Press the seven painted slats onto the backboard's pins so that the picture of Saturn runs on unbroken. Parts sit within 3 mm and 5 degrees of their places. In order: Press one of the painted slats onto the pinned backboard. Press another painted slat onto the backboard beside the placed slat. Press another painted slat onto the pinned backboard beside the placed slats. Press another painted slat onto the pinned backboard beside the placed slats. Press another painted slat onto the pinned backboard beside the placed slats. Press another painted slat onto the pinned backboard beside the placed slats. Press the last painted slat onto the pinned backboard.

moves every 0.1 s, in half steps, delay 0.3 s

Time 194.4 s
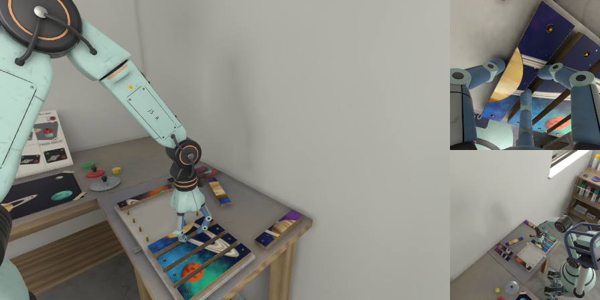C522 R472613379501600498565498424049t500459647i522516644m476517644e426483351

R515452547499474502500i505502501m496502500
R527464587499454502500i498499500m502499500
R531484609501446503500i495498500
R532496612501444503500
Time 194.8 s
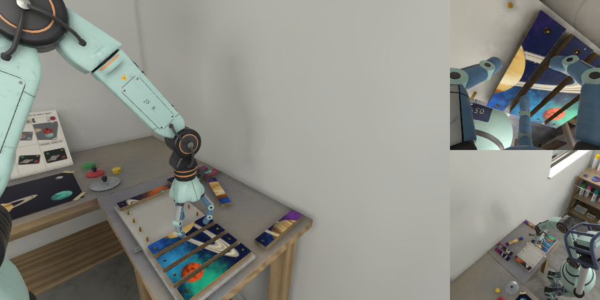C522 R473604383501600498571498430076t500457647i542523646m459523647e423481349

R532500612502442501500m502499500
R531502613502442501500
R533502614502442501500
R532502612504444502500
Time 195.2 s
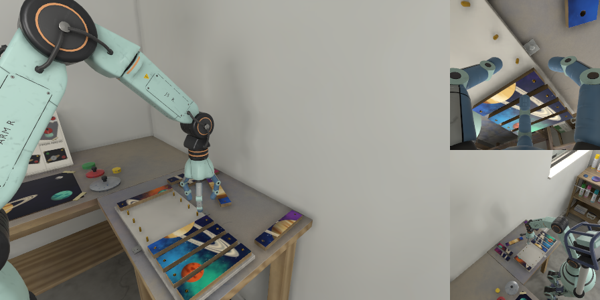C522 R480601407500600498594499465070t500457647i537522646m462521647e429489360

R531504609504444502500
R532508607504444502500
R527520591503452499500
R519532570503464499500
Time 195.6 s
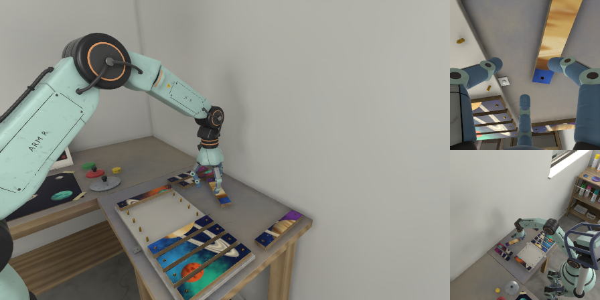C522 R487602432499600499600501508069t500457647i537521646m463521647e437502373

R510532538503480499500
R506528514
R503516504
hold
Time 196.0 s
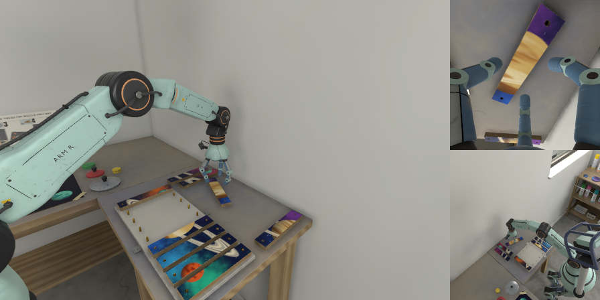C522 R491607447499600499594501535069t500457647i537521646m463521647e442517383

R500500500500500500500
hold
hold
R503514495500502500500
R503528490
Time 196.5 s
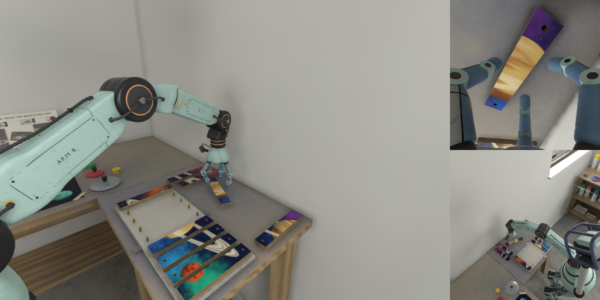C522 R491609448499600499594501535069t500457647i537521646m463521647e442518383

R502534492500502500500
R501530498
R500518500
hold
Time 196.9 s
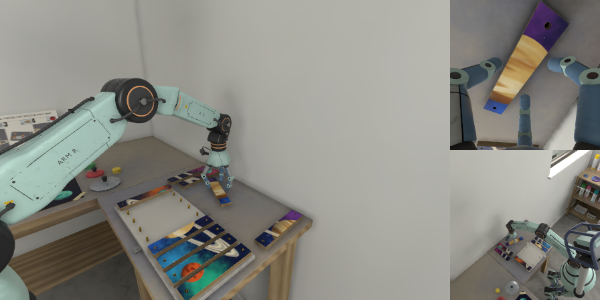C522 R492614446499600499594501534069t500457647i537521646m463521647e443519383

hold
Rt500505500i496498500m504498500
R500500500
Rt500505500i496498500m504498500
Rt500505500i496497500m504498500
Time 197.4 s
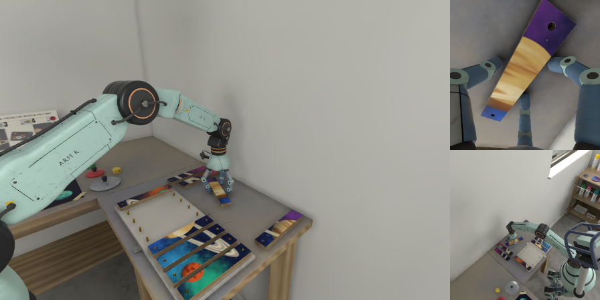C522 R492616446499600500594501534069t500458647i537522646m463521647e443520384

Rt500505500i496497500m504498500
Rt500505500m504498500
Rt500500499i496498500m504497500
Ri496497500m499500500
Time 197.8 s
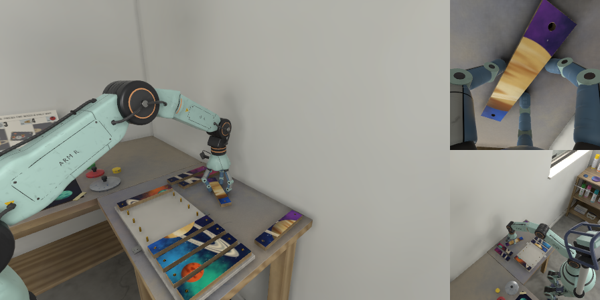C522 R492616446499600499594501534058t500464647i533519646m468519647e443520384

Rm499500500
Ri496497500
Ri499499500m502499500
Rt500504499i495497498m506496498
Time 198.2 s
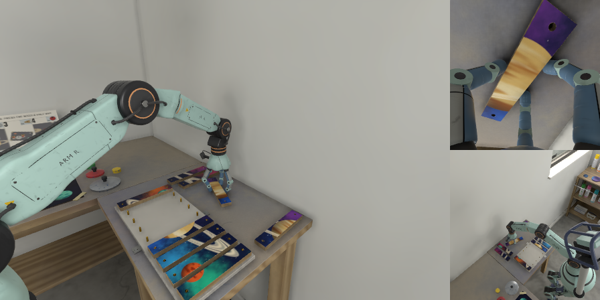C522 R492616446499600499594501534055t500463646i529517647m469518647e443520384

Rt500508499i491494497m511493497
Rt500509498i490493496m511493496
Rt500509498i493494498m507494498
Rt500512497i495493498m504494498
R500492500i498493499m501494499
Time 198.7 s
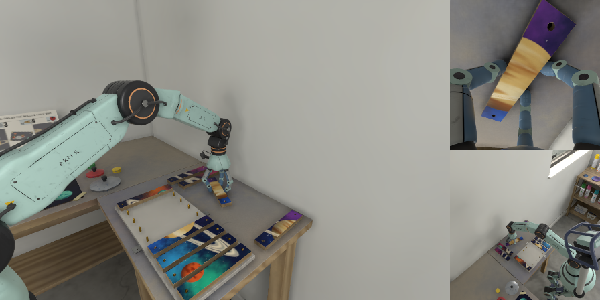C522 R492616446499600499594501534048t500464646i525516645m475516646e443520384

R500476500t500511497m501493499
R497452492500506500500
R490428480500514500500i498491498m501492499
R476428453500528500500
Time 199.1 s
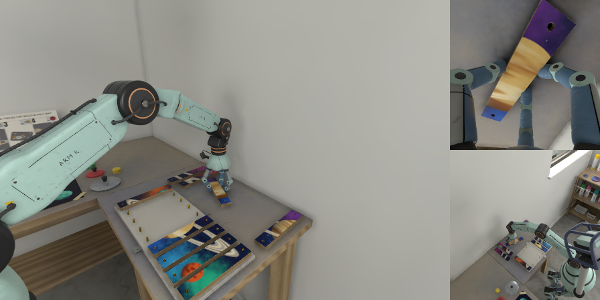C522 R492615446499600499594501534044t500464646i522515645m478516645e443519383

R461456421500546500500
R452480398500560500500i499491499m500493499
R448494392499564502500
R448498392499564502500
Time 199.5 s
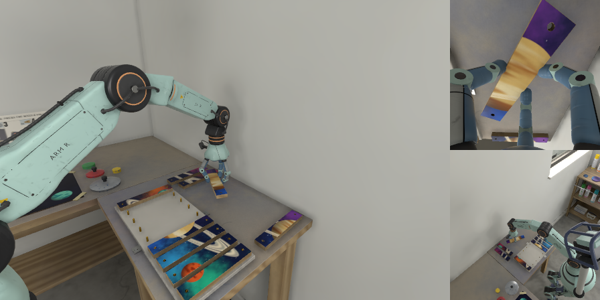C522 R488602439499600500598501518044t500464646i522515645m477515645e437504375

R446500391499564502500i500491498m499492499
R446500391499564502500
R448500392497564501500
R453506401497558501500
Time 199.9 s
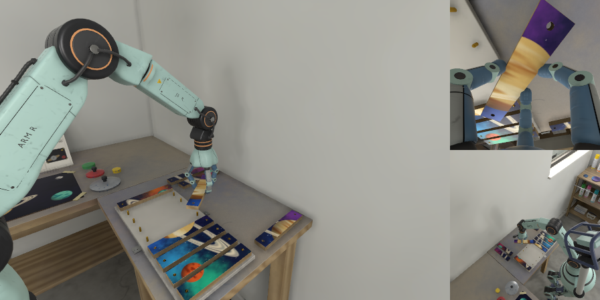C522 R477601416499600501596501471044t500464646i522514646m477515645e427488361

R461518421499548502500
R474526445499534502500
R487526471497518501500i494495498m506496498
R495520491
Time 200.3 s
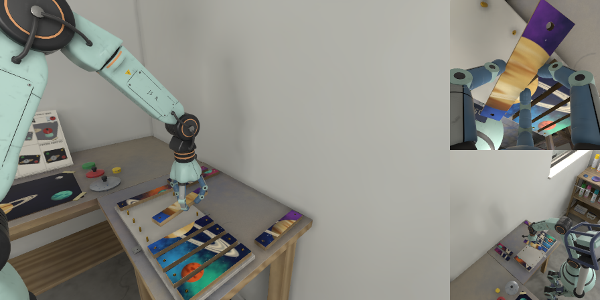C522 R467602394500600502574501432044t500463647i522514645m477514645e419480350

hold
hold
hold
R500500500
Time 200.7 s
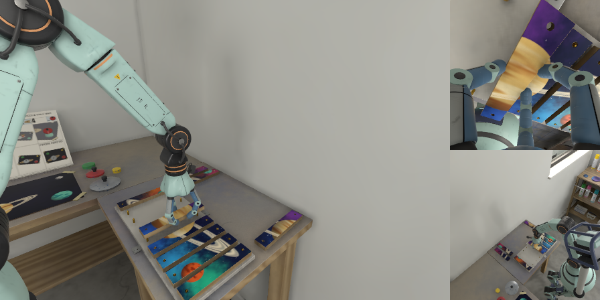C522 R464607388499600501565501424043t500464646i521515645m478515645e420480350

R500502500
R498506499
R498510499500498500500
R499512502
R499512502
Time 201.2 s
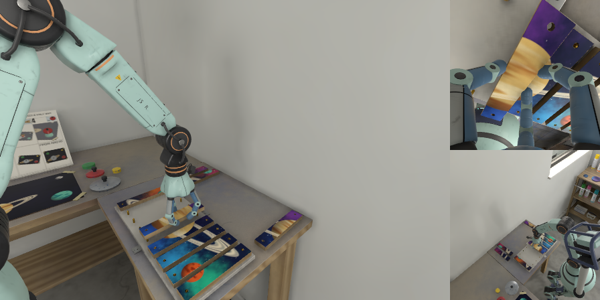C522 R464607388499600501565501424043t500464646i521515645m479516645e420480350

R500510500
R500510500
R500510500
R500512500
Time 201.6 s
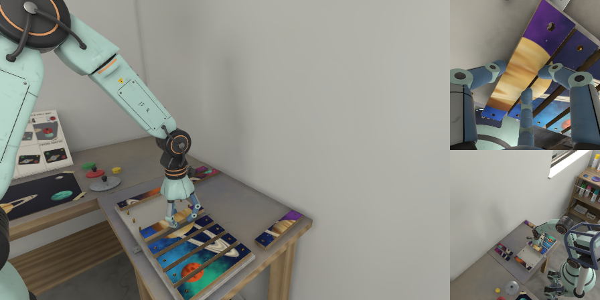C522 R464610388499600501566501425043t500464646i521515645m479516645e421481351

R500512500
R500512500
R501512498
R501512498
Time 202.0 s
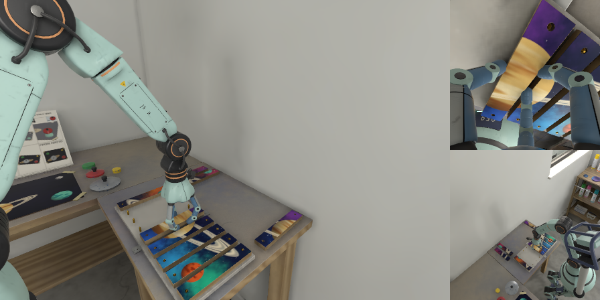C522 R464612388499600501566501425043t500464646i521515645m479515645e423482353

hold
hold
R500508500t500505499i498498499m502498499
Rt500501500i500500501m501500500
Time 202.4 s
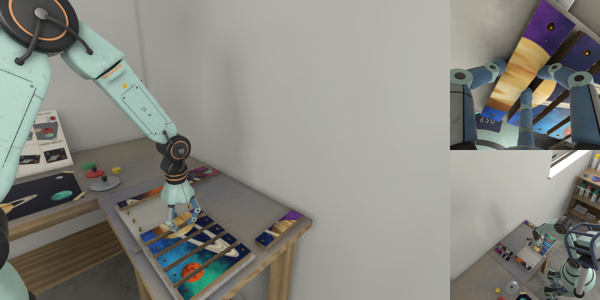C522 R464613388500600501566501425042t500464646i520514645m479514644e423482353

R499506502t500498500i502501500m498501500
R499504502t500496500i504502501m496502501
R498498504t500491500i514506501m487506501
R498488504502500501500t500493500i519507502m483507502
R502468501502496501500t500498500i521507502m481507502
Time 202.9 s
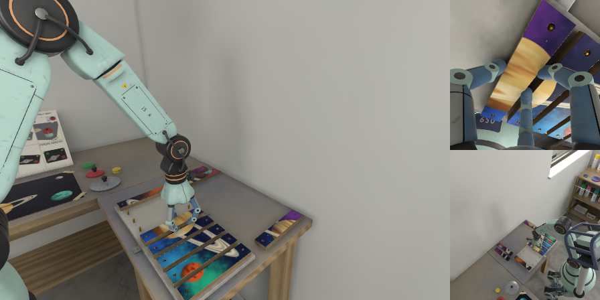C522 R463613388500600500566501425043t500462647i520516644m479515644e423482353

R512450499500486500500i517505501m485505501
R537452498500454500500t500502500i505501500m495502500
R562468497500422500500i497499500m502499500
R577484498500408500500i494498500m505498500
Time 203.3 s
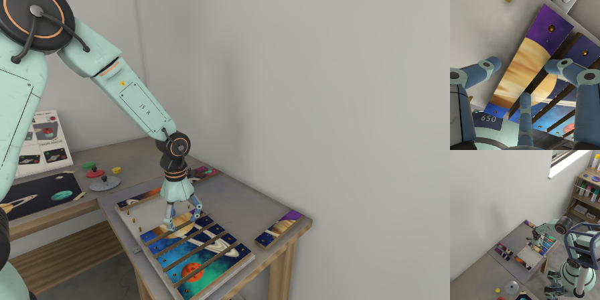C522 R464608389499600501568501426072t500456647i538522646m462522646e420480350

R577494498498404499500
R577498498499404497500
R577500498501402498500
R575502497500404500500
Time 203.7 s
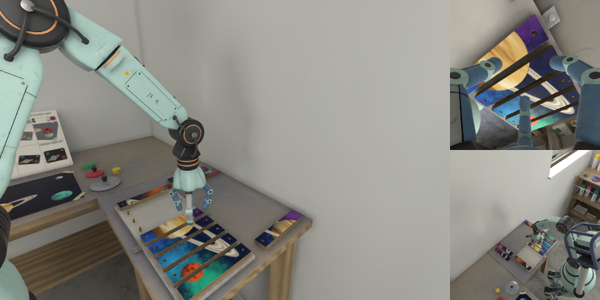C522 R477602388499600501597501474071t500457647i538522646m462522646e426482351

R577502498498402499500
R577500498499402497500
R577500498501402498500
R577500498500402500500
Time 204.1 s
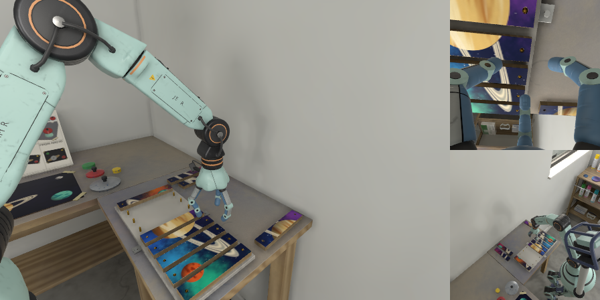C522 R493602388499600500589501545070t500457647i537522647m463522646e435488353

R575502497498404499500
R575502497499404497500
R575502497498404499500
R577504498498404499500
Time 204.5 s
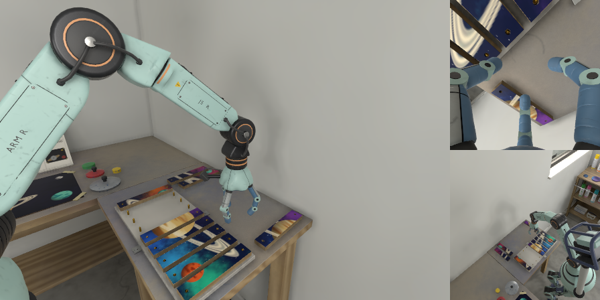C522 R510602387499600500536501593070t500457647i537522647m463522646e446495355

R572510498500408500500
R563520498500420500500
R550528498501436498500
R530530499499460497500
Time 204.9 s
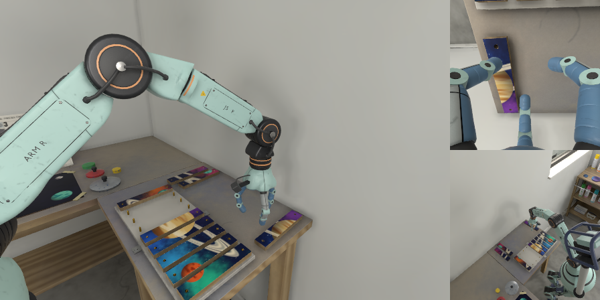C522 R527602387500600499466501594070t500457647i537522647m463522646e456505355

R513526500499482497500
R504516502
hold
R498500499500500500500
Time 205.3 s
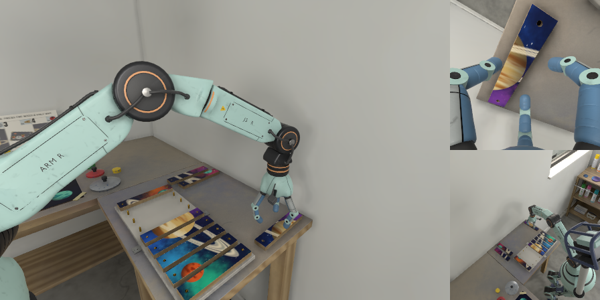C522 R536608387501600499432502574070t500457647i537522647m463522646e462513356

hold
R500502500
R500516500502502501500
R501530498
R501534498
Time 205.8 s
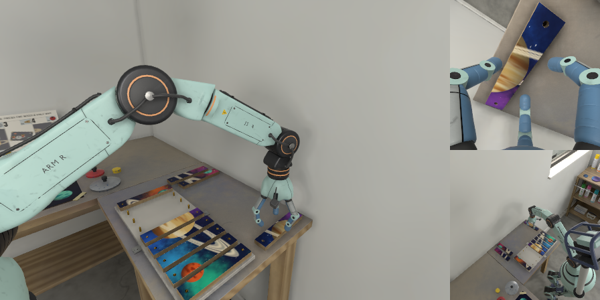C522 R536609387501600499431502573070t500457647i537522647m463522646e462513356

R500528500
R499516502
hold
hold
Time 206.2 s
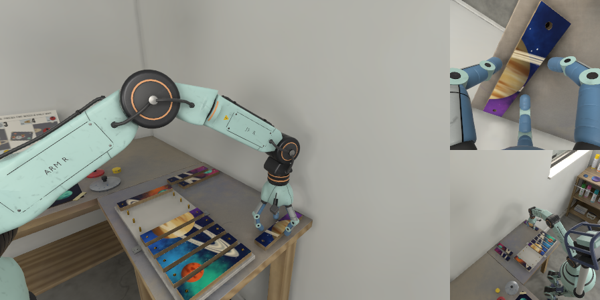C522 R536615387501600499432501573070t500457647i537522647m463522646e464516357

Rt500505500i496498500m504498500
hold
Rt500505500i496498500m504498500
Rt500505500i496497500m504498500
Rt500505500i496497500m504498500
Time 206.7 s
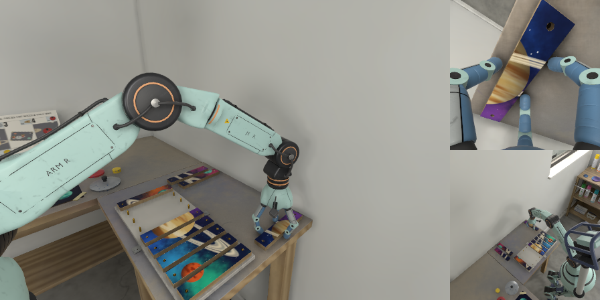C522 R536616387501600499432501573066t500460647i536521647m465521646e464516357

Rt500505500i496497500m504497500
Rt500500499i496497500m504497500
Ri496497500m499500500
Ri495497500
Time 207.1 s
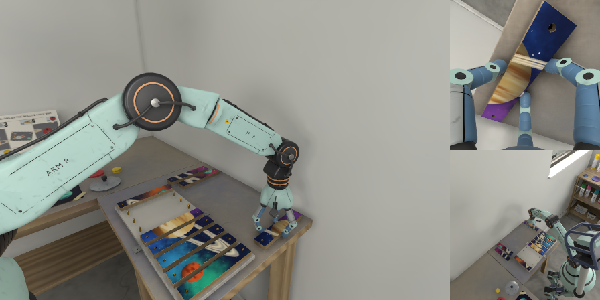C522 R536616387501600499432501573056t500465647i532518647m469518646e464516357

Rt500503499i498499499m502498499
Rt500507499i495497498m508495498
Rt500511498i491494497m512493497
Ri492493497m510493497
Rt500511498m506493498
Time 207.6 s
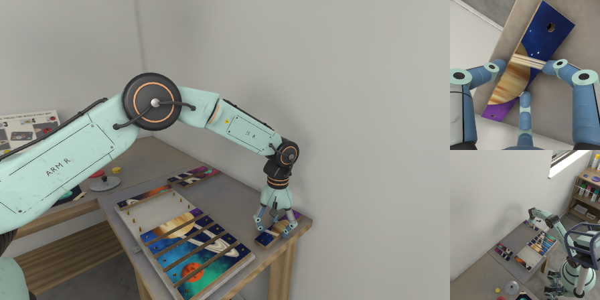C522 R536616387501600499432501573053t500464646i528517647m470518646e464516357

R500498500i496492498m502493499
R500486500t500510497i497492498m501493499
R498468499t500510497i494494498m505494498
R484442501
